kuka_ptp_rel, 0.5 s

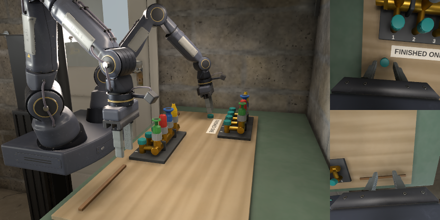R joints -41 18 -56 115 -6 50 -10, 377 -286 146, 0 0 -100, 1 -100 0, 42. L joints 14 32 -25 95 5 35 -38, 465 452 57, 20 0 -98, 1 -100 0, 46. Torso joints 512. Base. Camera 715 -909 447, -32 91 -27, 94 33 -3

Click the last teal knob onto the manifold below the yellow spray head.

L: PTP_REL {A1 2.35, A2 2.88, A3 1.56, A4 0.52, A5 1.21, A6 -3.79, A7 -1.49}
